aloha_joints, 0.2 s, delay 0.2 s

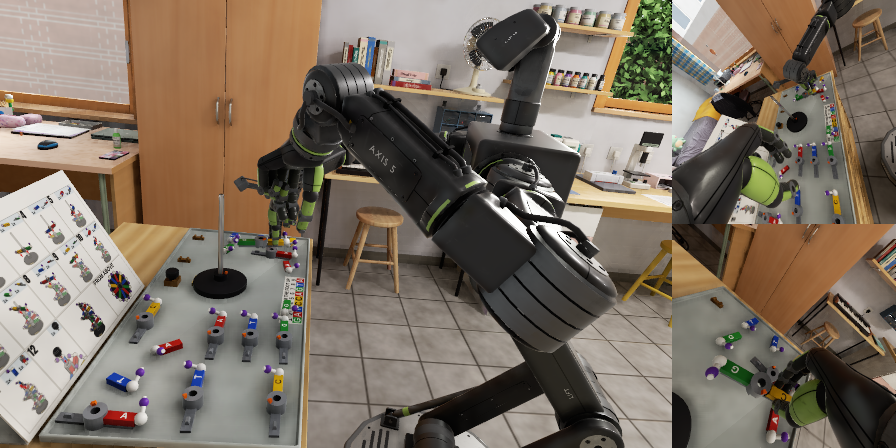R joints 83 6 -96 76 61 -110 139, 522 -57 85, 1 0 -100, 34 -94 0, 10, tips 14 31 125, 23 57 125, 6 56 126, -10 43 56, -22 42 51. L joints 99 88 -70 118 112 -79 -12, 363 327 310, 0 0 -100, -70 71 -1, 31, tips 15 -24 125, 24 -70 126, 6 -70 125, -10 -40 66, -21 -39 59. Torso joints 387. Base. Camera 197 905 547, 16 -91 -37, -97 -22 11
[1.733, 1.543, -1.226, 2.055, 1.960, -1.374, -0.202, 0.32, 0.015, -0.024, 0.125, 0.024, -0.070, 0.126, 0.006, -0.070, 0.125, -0.010, -0.040, 0.066, -0.021, -0.039, 0.059, 1.454, 0.103, -1.683, 1.324, 1.068, -1.916, 2.420, 0.11, 0.014, 0.031, 0.125, 0.023, 0.057, 0.125, 0.006, 0.056, 0.126, -0.010, 0.043, 0.056, -0.022, 0.042, 0.051, 0.387, 0.000, 0.000, 0.000]

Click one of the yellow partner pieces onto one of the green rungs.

[1.734, 1.540, -1.226, 2.052, 1.959, -1.376, -0.202, 0.32, 0.015, -0.024, 0.125, 0.024, -0.070, 0.125, 0.006, -0.071, 0.125, -0.010, -0.040, 0.066, -0.022, -0.039, 0.058, 1.433, -0.009, -1.733, 1.233, 0.989, -1.781, 2.238, 0.00, 0.016, 0.055, 0.116, 0.022, 0.047, 0.122, 0.005, 0.044, 0.120, -0.010, 0.043, 0.056, -0.021, 0.042, 0.050, 0.387, 0.000, 0.000, 0.000]
